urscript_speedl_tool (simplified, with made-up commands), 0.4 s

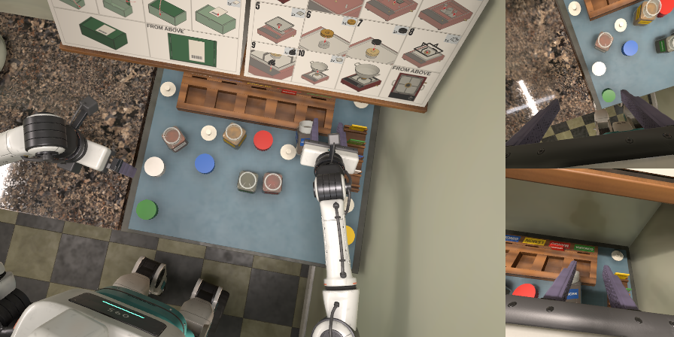R 207 989 264, 14 69 71, 98 0 -19, 55. L -340 879 149, 0 100 0, 93 0 -36, 128. Base. Camera 1158, 1 99 15, 100 -1 0

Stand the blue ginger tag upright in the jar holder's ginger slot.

right: speedl(in_tool([-0.161, 0.187, -0.028, 0.00, 0.00, 0.00]), a=5)
right: rq_move(146)
left: speedl(in_tool([0.000, 0.000, 0.000, 0.00, 0.00, 0.00]), a=5)
left: rq_move(0)
set_base([0.000, 0.000, 0.000])
